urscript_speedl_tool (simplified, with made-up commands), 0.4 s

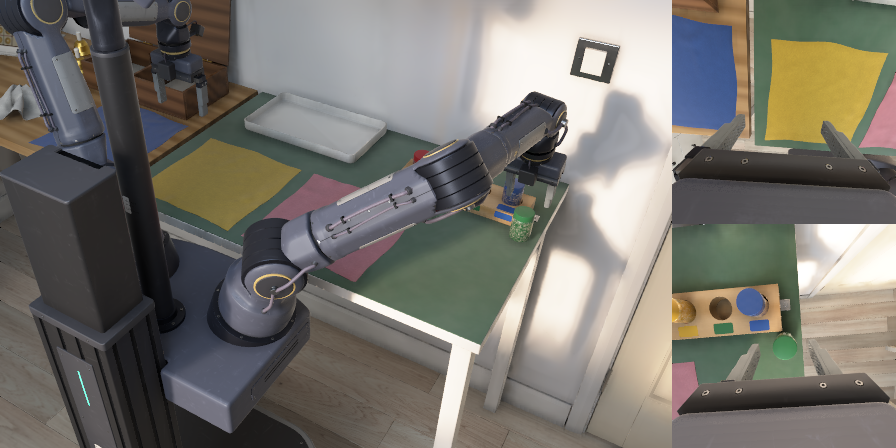R 416 804 1139, 14 96 23, 86 -1 -50, 69. L -336 740 1388, 0 100 0, 87 0 -50, 110. Base. Camera 912, 1 61 79, 100 -2 0

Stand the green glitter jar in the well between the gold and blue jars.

right: speedl(in_tool([-0.027, -0.001, 0.099, 0.00, 0.00, 0.00]), a=5)
right: rq_move(94)
left: speedl(in_tool([0.000, 0.000, 0.000, 0.00, 0.00, 0.00]), a=5)
left: rq_move(0)
set_base([0.000, 0.000, 0.000])
